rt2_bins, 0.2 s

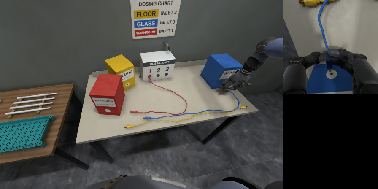R 751 -671 49, 7 2 -100, -2 100 2, 1, tips 0 -16 159, 15 3 160, -15 13 161. Base. Head 0 48. Camera 135 -9 687, 66 1 -75, 1 -100 -1

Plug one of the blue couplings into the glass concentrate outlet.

0 128 128 128 128 128 128 255 128 124 131 128 131 130 128 131 130 128 128 128 128 128
